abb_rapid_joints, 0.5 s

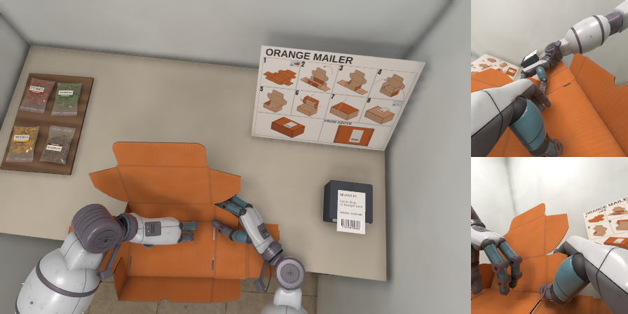R joints 55 12 -6 61 97 -50 -37, 918 -113 911, 20 87 -46, 84 9 53, 29, tips 24 32 153, 30 81 154, 6 81 154. L joints 71 13 -33 71 61 -82 -46, 841 10 925, 3 0 -100, -26 97 -1, 81, tips 22 -7 153, 30 -109 154, 6 -109 154. Torso joints 497. Base. Camera 782 -181 1895, 31 4 -95, 12 -99 0
T_ROB_R: MoveAbsJ [54.8,12.4,-6.0,60.8,96.6,-49.7,-36.8], vmax, fine, tool0;
T_ROB_R: g_MoveTo 28.6;
T_ROB_R: Set_thumb [24.5,32.1,153.3];
T_ROB_R: Set_index [30.1,81.0,154.3];
T_ROB_R: Set_middle [5.9,81.1,154.0];
T_ROB_L: MoveAbsJ [71.1,13.2,-33.0,70.7,61.3,-82.0,-46.1], vmax, fine, tool0;
T_ROB_L: g_MoveTo 81.4;
T_ROB_L: Set_thumb [21.6,-7.2,153.0];
T_ROB_L: Set_index [29.9,-109.0,154.5];
T_ROB_L: Set_middle [6.1,-109.0,154.5];
Set_torso [497.0];
Set_base [0.0,0.0,0.0];

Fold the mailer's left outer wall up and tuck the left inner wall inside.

T_ROB_R: MoveAbsJ [54.8,12.3,-5.9,60.6,96.7,-49.7,-37.3], vmax, fine, tool0;
T_ROB_R: g_MoveTo 28.7;
T_ROB_R: Set_thumb [22.1,31.6,153.2];
T_ROB_R: Set_index [30.3,80.5,154.2];
T_ROB_R: Set_middle [5.9,81.2,154.0];
T_ROB_L: MoveAbsJ [68.1,13.6,-33.2,72.8,60.2,-79.7,-45.6], vmax, fine, tool0;
T_ROB_L: g_MoveTo 81.5;
T_ROB_L: Set_thumb [21.6,-7.1,153.0];
T_ROB_L: Set_index [29.9,-109.2,154.5];
T_ROB_L: Set_middle [6.1,-109.1,154.5];
Set_base [0.1,0.0,0.0];
